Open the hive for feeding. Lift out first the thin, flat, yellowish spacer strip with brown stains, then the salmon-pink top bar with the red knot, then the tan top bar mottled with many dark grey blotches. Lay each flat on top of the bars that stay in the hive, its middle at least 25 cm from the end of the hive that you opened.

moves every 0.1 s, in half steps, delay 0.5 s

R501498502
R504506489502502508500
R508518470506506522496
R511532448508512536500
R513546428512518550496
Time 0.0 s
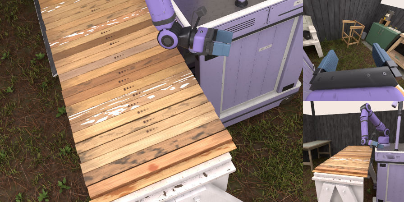C555 R540693427596507472477460411094e472597482

R513550414515524555500
R513550410515528555496
R512550408512532554500
R514548407511538552495
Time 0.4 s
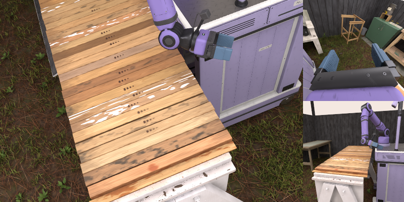C555 R540696422594518470479460411090e474596482

R515546409508542549500e593520477
R513542410503542549496e598530474
R512540417501542546500e607538474
R512538426500544542500
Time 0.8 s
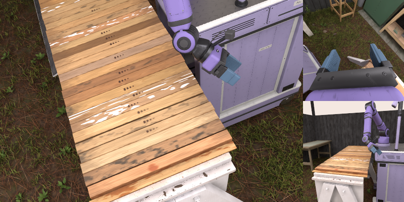C555 R543708403573555459478462410082e488594480

R512536435498544543495
R513534437494544545500
R511536442490546544496
R511536448487548543500
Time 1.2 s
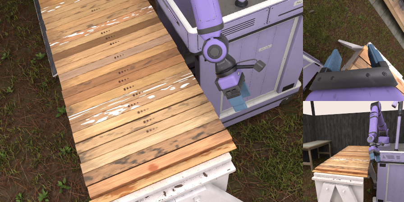C555 R545718383534577446466457416073e507599474

R509536458484548543496
R505536467484548543500
R504536476482548542500
R501534482479544541500
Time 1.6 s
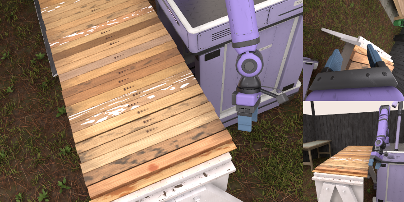C555 R547727368491581441457444430064e533611470

R496536491476542544500
R491534500473538546500
R489532510470532545500
R491530519468526546500
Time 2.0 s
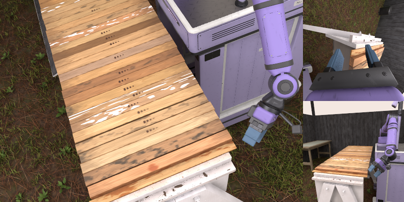C555 R548735359447566446456424452060e553634466

R495524527471518542500
R501518526477510535500
R502508519484506523500
R501502511492502511500
